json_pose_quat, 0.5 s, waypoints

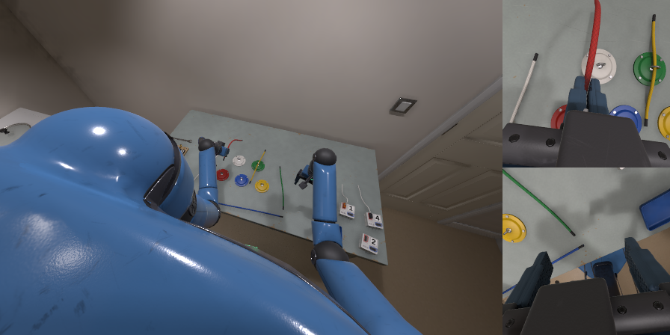R 530 36 235, 0 0 -100, 0 -100 0, 94. L 514 528 161, 58 10 -81, 18 -98 1, 7. Camera 87 41 938, 45 32 -83, 58 -81 0
{"right": {"position": [0.530, 0.036, 0.235], "rotation": [0.000, -1.000, 0.000, -0.001], "gripper": 0.094}, "left": {"position": [0.514, 0.528, 0.161], "rotation": [0.024, -0.947, -0.087, -0.308], "gripper": 0.007}}

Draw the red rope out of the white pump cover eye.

{"right": {"position": [0.531, 0.037, 0.235]}, "left": {"position": [0.510, 0.536, 0.070], "rotation": [0.010, -0.984, -0.084, -0.159], "gripper": 0.000}}
